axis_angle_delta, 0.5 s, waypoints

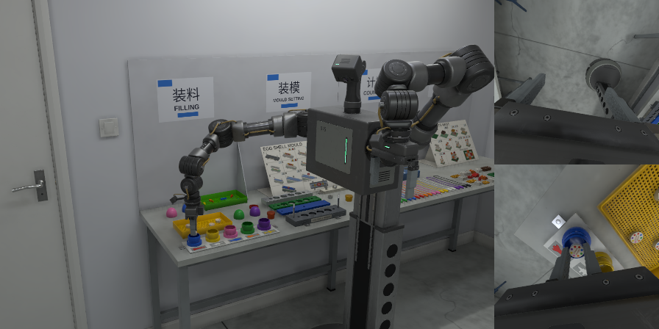R 589 -324 868, 0 0 -100, -50 -87 0, 25. L 358 523 1286, 0 0 -100, 0 -100 0, 110. Base. Camera 1178 1307 1660, -44 -85 -28, -89 46 0

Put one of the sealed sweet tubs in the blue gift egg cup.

right position: 0.0 0.1 -0.8; rotation: 0.67 -0.73 0.14 0.2; gripper: 3.5
left position: 0.0 0.0 0.0
base: 0.1 0.0 0.0
